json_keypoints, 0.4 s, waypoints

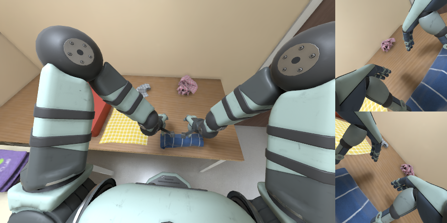R 409 -81 89, -2 12 -99, 98 20 0, 81, tips 13 -11 103, 18 89 104, 3 89 105, -11 90 102. L 407 41 90, 0 -12 -99, -99 10 -1, 81, tips 13 11 103, 18 -89 104, 3 -89 105, -11 -90 102. Base. Head 5 55. Camera 125 -3 639, 57 6 -82, 9 -100 -1
{"right": {"points": [411.6, -95.5, 208.2, 359.6, -91.2, 89.1, 458.1, -70.9, 89.2], "thumb": [13.1, -10.6, 103.1], "index": [17.6, 88.8, 104.3], "middle": [3.2, 89.3, 105.0], "ring": [-10.9, 90.3, 101.9]}, "left": {"points": [407.0, 55.6, 209.0, 356.5, 46.4, 89.4, 456.6, 36.2, 90.3], "thumb": [12.8, 10.5, 103.2], "index": [17.6, -89.4, 104.1], "middle": [3.2, -89.4, 105.2], "ring": [-10.8, -89.8, 102.0]}, "base": [0.0, 0.0, 0.000], "head": [0.087, 0.961]}

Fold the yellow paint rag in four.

{"right": {"points": [411.1, -90.8, 208.3, 359.2, -87.3, 89.0, 457.8, -66.9, 89.3], "thumb": [13.2, -10.9, 103.1], "index": [17.5, 88.3, 103.9], "middle": [3.3, 89.5, 105.0], "ring": [-10.8, 90.4, 101.8]}, "left": {"points": [406.7, 60.2, 208.9, 356.2, 50.4, 89.4, 456.3, 40.2, 90.2], "thumb": [12.8, 10.2, 103.3], "index": [17.5, -90.3, 103.7], "middle": [3.3, -89.6, 105.2], "ring": [-10.7, -89.8, 101.9]}, "base": [7.9, 99.9, -0.002]}
